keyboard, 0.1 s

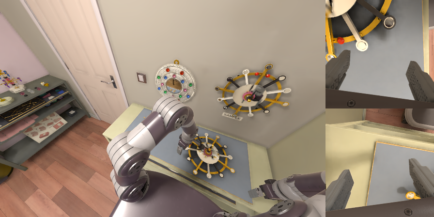R 498 694 78, 0 100 1, -100 0 7, 94. L 144 692 329, 1 100 4, -75 4 -66, 94. Base. Camera 1609, 0 71 71, 100 0 0

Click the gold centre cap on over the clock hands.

L> a17 k1
